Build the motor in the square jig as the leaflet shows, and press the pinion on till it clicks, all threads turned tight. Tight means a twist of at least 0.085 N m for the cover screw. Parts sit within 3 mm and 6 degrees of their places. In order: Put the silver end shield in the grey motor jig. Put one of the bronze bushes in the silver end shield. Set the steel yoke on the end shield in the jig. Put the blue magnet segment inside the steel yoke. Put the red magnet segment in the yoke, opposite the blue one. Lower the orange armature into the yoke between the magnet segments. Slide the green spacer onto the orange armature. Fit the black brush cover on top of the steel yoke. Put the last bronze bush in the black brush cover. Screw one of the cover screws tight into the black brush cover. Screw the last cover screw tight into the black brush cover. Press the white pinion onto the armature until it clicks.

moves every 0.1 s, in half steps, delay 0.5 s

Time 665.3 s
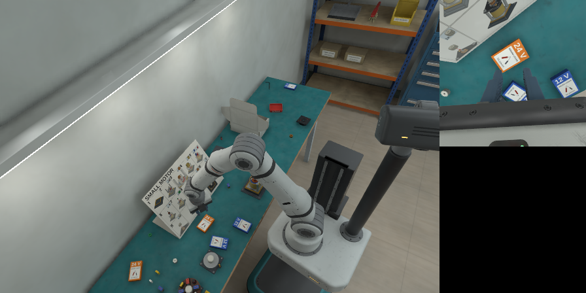C547 R448783407499600507588497547032e506654387

hold
R489488493500502500500 B500500500
R476472485502506500500
R458456475502510502500
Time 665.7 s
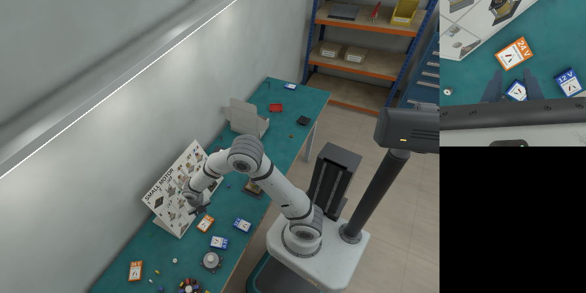C547 R447783405499600507588498547032e504654384

R443448467502512502500
R427444466502514502500
R417448467504516501500
R407462470504516503500
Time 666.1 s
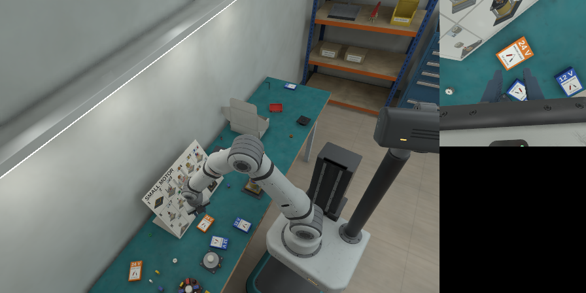C547 R446782405499600507589498546032e504653384

R400476473503514504500
R394490480502512502500
R393502482502512502500
R393512486503512504500
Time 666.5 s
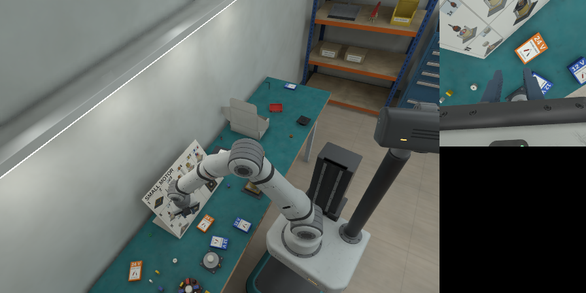C547 R433771398499600509592498538032e504653380

R393518486503510504500
R396526490503510504500
R402540491502508502500
R415560497500506502500
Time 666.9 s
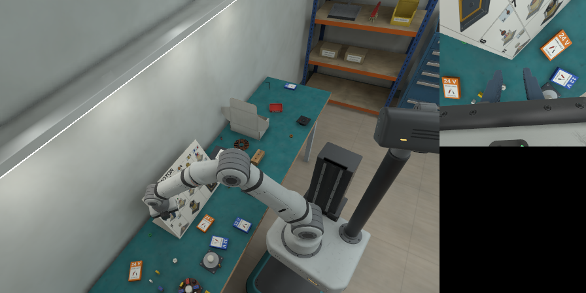C547 R412767393499599511596498528032e494660377

R432578501501506504500
R454584506
R473580508500502502500
R487562510
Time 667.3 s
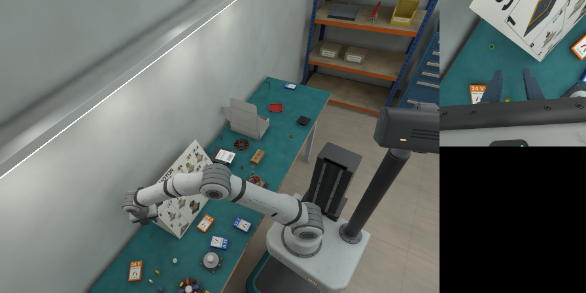C547 R390771391498599513598499521032e479675376

R495544507
R498520502
R502506500
hold
